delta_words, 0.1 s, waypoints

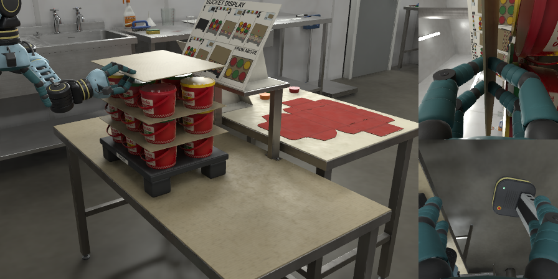R -435 286 947, -1 100 0, -88 0 -48, 112, tips 18 -66 131, 19 66 132, -19 66 131, -19 -66 131. L -244 306 1315, 79 -16 60, 13 99 9, 0, tips 19 5 130, 19 -7 131, -19 -6 131, -19 5 130. Base. Camera 675, 0 37 93, 100 1 0

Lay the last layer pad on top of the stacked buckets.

R away 1 ccw 1t501501501i500499500m500499500r500500500 L right 3 down 2 near 4 cw 1t500472481i500543458m500543457r500461463 B500500500
